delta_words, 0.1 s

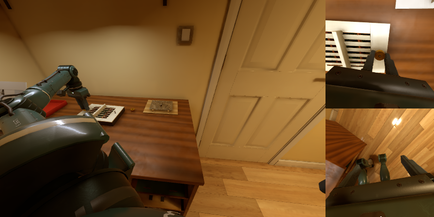R 366 245 48, 0 100 0, 71 0 -71, 110. L -465 358 539, 0 100 -1, -94 0 33, 27. Base. Head 45 34. Camera 413, 0 56 83, 100 0 0

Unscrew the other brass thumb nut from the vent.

R right 0 L right 1 away 1 cw 13 open 10 B500500500
